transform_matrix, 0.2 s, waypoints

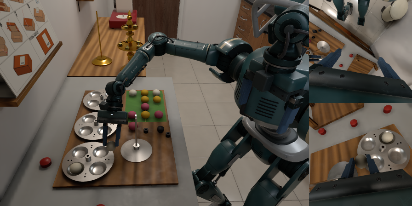R 590 -188 81, 33 58 -74, 87 -50 -1, 35. L 308 170 391, 0 0 -100, 0 100 0, 110. Base. Camera 740 453 729, -37 -72 -58, -90 44 3
right matrix: 0.373 0.867 0.331 0.590 0.639 -0.499 0.585 -0.188 0.672 -0.007 -0.740 0.081; gripper: 0.035
left matrix: -1.000 0.000 0.000 0.308 0.000 1.000 0.001 0.170 0.000 0.001 -1.000 0.391; gripper: 0.110
base: 0.000 0.000 0.000

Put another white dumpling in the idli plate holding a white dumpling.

right matrix: 0.372 0.865 0.337 0.631 0.639 -0.502 0.582 -0.160 0.673 -0.001 -0.740 0.069; gripper: 0.034
left matrix: -1.000 0.000 -0.001 0.309 0.000 1.000 0.000 0.170 0.001 0.000 -1.000 0.391
